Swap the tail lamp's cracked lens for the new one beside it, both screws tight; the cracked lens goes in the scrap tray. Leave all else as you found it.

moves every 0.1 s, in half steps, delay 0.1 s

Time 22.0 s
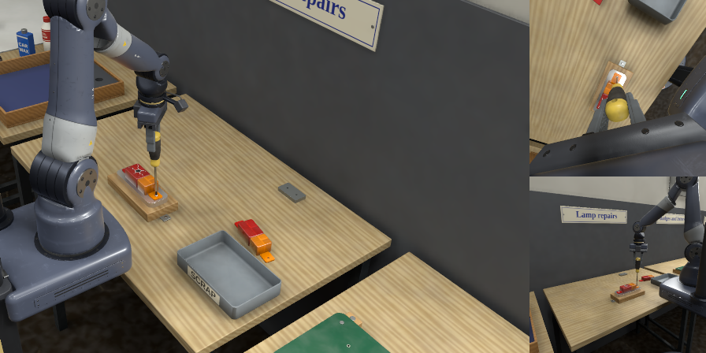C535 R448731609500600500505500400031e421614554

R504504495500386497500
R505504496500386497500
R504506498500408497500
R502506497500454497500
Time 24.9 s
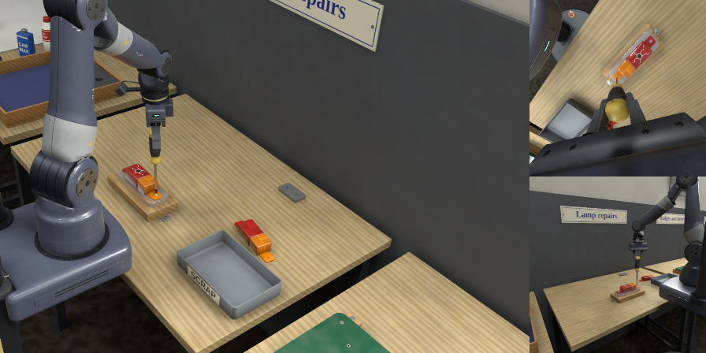C535 R450729610500600500506500600031e421614554

R501498496500614500500
R500498497502606501500
R500498497502568501500
R500498497500524500500
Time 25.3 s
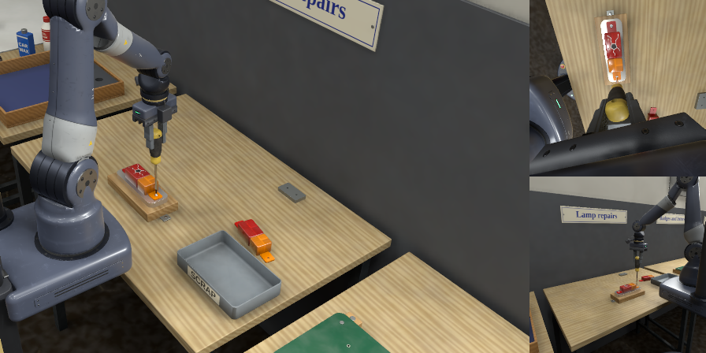C535 R450729609500600500570500571031e421614553

hold
hold
R501508498
R502516501500492500500
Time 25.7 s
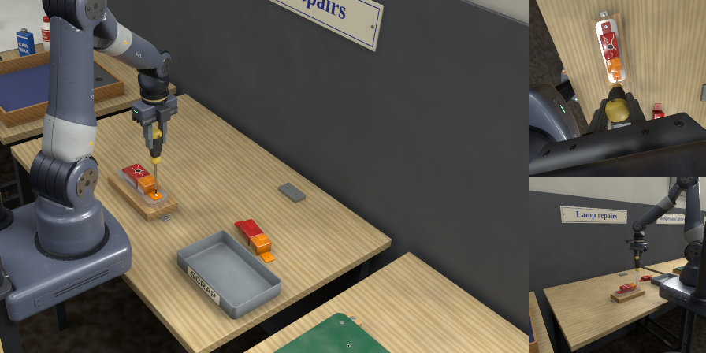C535 R450730609501600500571500570031e422614554

R502512501500454500500
R500504500500412500500
R499504502500392500500
R497504500500386500500
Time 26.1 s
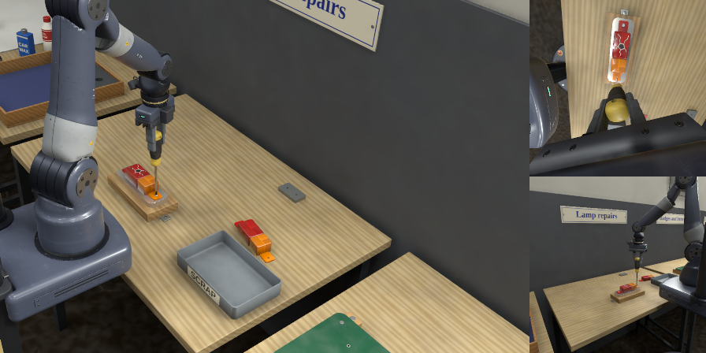C535 R450731610501600500524500597031e422614555

R497504500500388500500
R498504499500386500500
R498504499499388502500
R497502498500394500500
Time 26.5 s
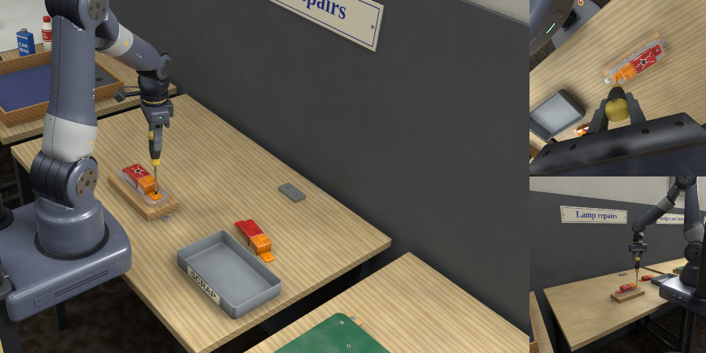C535 R450731610500600500443500582031e422614555

R497494498498436499500
R500486497498486499500
R502488497499542502500
R502494497500588503500
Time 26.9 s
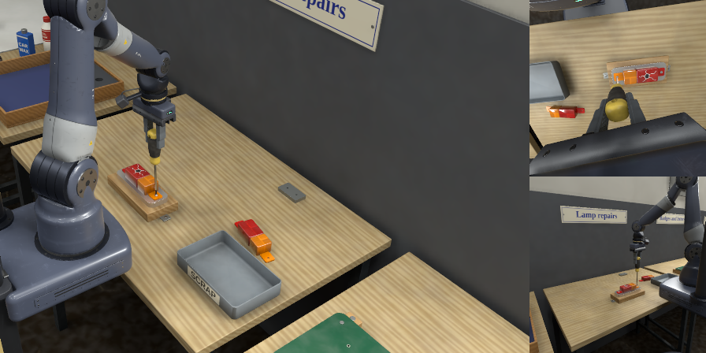C535 R450729610500600500439500579031e421614554

R502498497500608500500
R502498497500612500500
R502500497500610500500
R502500497502612501500
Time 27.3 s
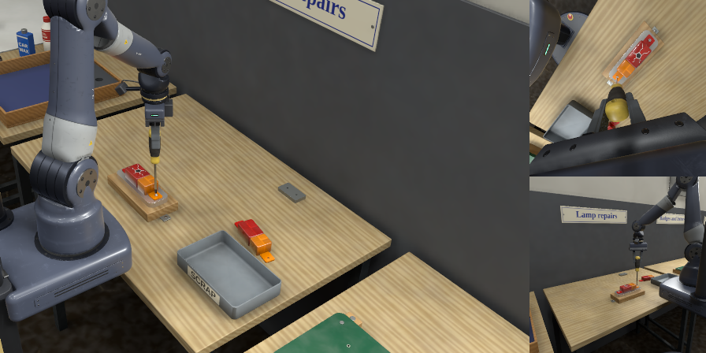C535 R450729610500600500508500600031e422614554

R501498496502610501500
R501498496500602500500
R501498496500566500500
R500498497500522500500
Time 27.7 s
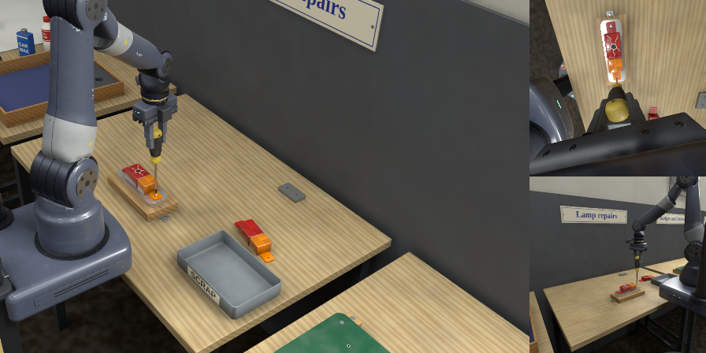C535 R450729609500600500570500571031e421614553

hold
hold
R500510500
R500516500500492500500
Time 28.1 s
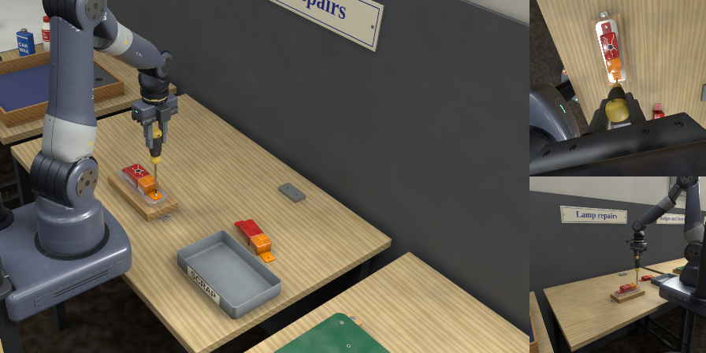C535 R450730609500600500571500570031e422614554

R502512501500452500500
R499504502500408500500
R499504502500386500500
R497504500500382500500
